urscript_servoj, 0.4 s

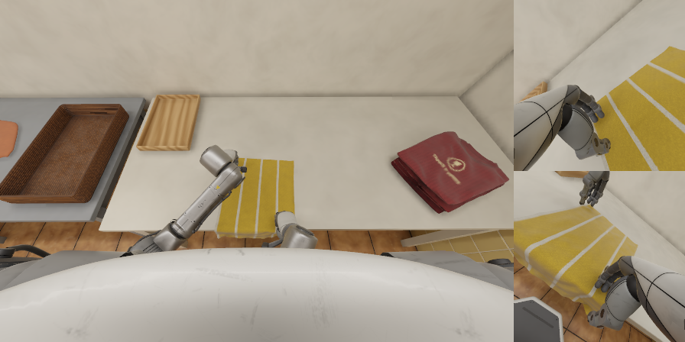R joints -12 26 -67 127 -25 -86 63, 262 -88 21, -17 0 -99, 99 3 -17, 45, tips 13 20 134, 25 81 135, 6 82 135, -11 82 131. L joints 8 13 -38 110 -4 -82 38, 512 103 51, -10 1 -99, -99 9 10, 40, tips 14 -23 134, 25 -79 135, 6 -79 135, -11 -79 131. Torso joints 859. Base. Head 0 60. Camera 118 0 740, 49 0 -87, 0 -100 0
servoj([-0.2038, 0.4603, -1.1630, 2.2214, -0.4279, -1.4972, 1.1045]) # right
rq_move(143) # right
set_thumb([0.013, 0.020, 0.134]) # right
set_index([0.025, 0.081, 0.135]) # right
set_middle([0.006, 0.082, 0.135]) # right
set_ring([-0.011, 0.082, 0.131]) # right
servoj([0.1398, 0.2215, -0.6694, 1.9145, -0.0698, -1.4392, 0.6609]) # left
rq_move(157) # left
set_thumb([0.014, -0.023, 0.134]) # left
set_index([0.025, -0.079, 0.135]) # left
set_middle([0.006, -0.079, 0.135]) # left
set_ring([-0.011, -0.079, 0.131]) # left
set_torso([0.859])
set_base([0.000, 0.000, 0.0000])
set_head([0.0010, 1.0522])

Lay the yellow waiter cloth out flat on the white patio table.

servoj([-0.2043, 0.4602, -1.1630, 2.2202, -0.4267, -1.4974, 1.1047]) # right
rq_move(142) # right
set_thumb([0.014, 0.019, 0.134]) # right
set_index([0.025, 0.083, 0.136]) # right
servoj([0.2325, 0.2031, -0.6427, 1.7103, -0.0339, -1.3030, 0.6497]) # left
rq_move(155) # left
set_thumb([0.014, -0.022, 0.134]) # left
set_head([-0.0002, 1.0519])
